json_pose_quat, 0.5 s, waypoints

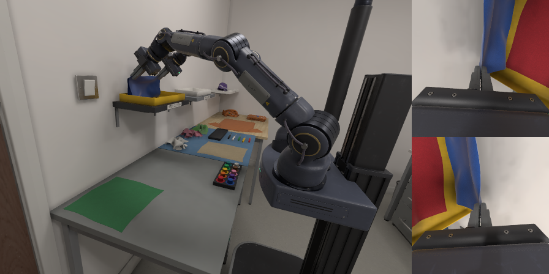R 776 -176 455, 74 -1 -67, 67 0 74, 2. L 776 33 453, 74 0 -67, -67 0 -74, 2. Base. Camera 201 780 480, 27 -91 -31, -95 -31 8
{"right": {"position": [0.776, -0.176, 0.455], "rotation": [0.291, 0.645, 0.646, 0.286], "gripper": 0.002}, "left": {"position": [0.776, 0.033, 0.453], "rotation": [0.288, -0.645, 0.647, -0.288], "gripper": 0.002}, "base": [0.000, 0.000, 0.000]}

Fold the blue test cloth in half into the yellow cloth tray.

{"right": {"position": [0.745, -0.176, 0.432], "rotation": [0.245, 0.664, 0.664, 0.241], "gripper": 0.003}, "left": {"position": [0.746, 0.034, 0.431], "rotation": [0.241, -0.663, 0.665, -0.244], "gripper": 0.001}}
